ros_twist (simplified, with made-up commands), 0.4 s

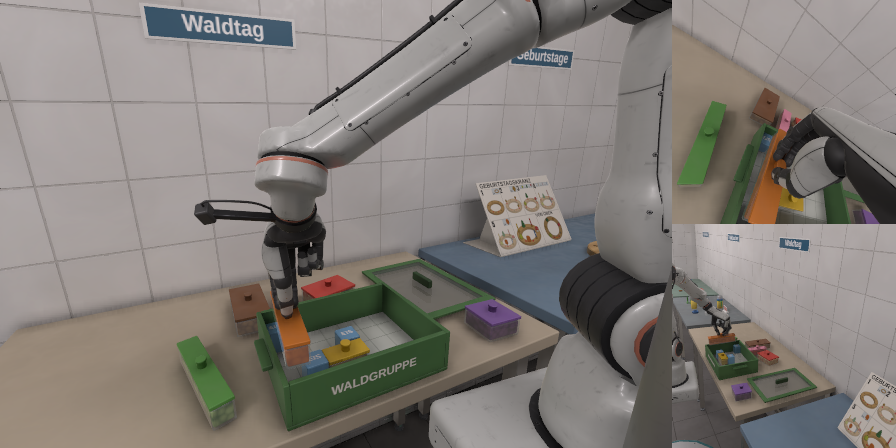R 375 363 1037, -1 -1 -100, 100 -9 -1, 10, tips 22 50 176, 34 81 178, 8 82 177, -14 61 79, -31 59 72. Base. Camera -151 418 1329, 92 -27 -27, -29 -96 -3

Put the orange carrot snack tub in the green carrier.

twist: {linear: {x: 0.001, y: 0.008, z: -0.016}, angular: {x: -0.01, y: 0.08, z: 0.13}}
gripper: {position: 0.000}
thumb: {thumb_x: -0.003, thumb_y: 0.000, thumb_z: 0.000}
index: {index_x: 0.000, index_y: 0.000, index_z: 0.000}
middle: {middle_x: 0.000, middle_y: 0.000, middle_z: 0.000}
ring: {ring_x: 0.000, ring_y: 0.000, ring_z: 0.000}
little: {little_x: 0.000, little_y: 0.000, little_z: 0.000}
cmd_vel: {linear: {x: 0.000, y: 0.000}, angular: {z: 0.000}}
